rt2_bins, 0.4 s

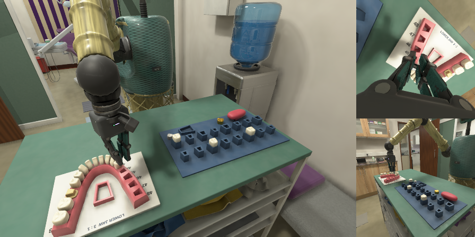R 845 -347 127, 0 0 -100, 31 -95 0, 12. Base. Camera 1250 -351 478, -76 36 -54, 44 90 -2

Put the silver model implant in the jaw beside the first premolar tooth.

0 128 128 101 128 128 128 238 128 128 128
